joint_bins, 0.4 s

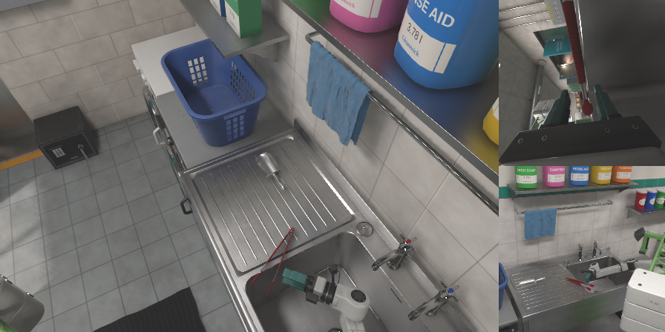R joints -48 62 -100 63 -14 67 -23, 180 560 821, -100 -8 -1, 1 3 -100, 46. Torso joints 266. Camera 321 148 1950, -32 53 -78, 88 47 -5

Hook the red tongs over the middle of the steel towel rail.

119 124 130 130 129 119 131 124 128
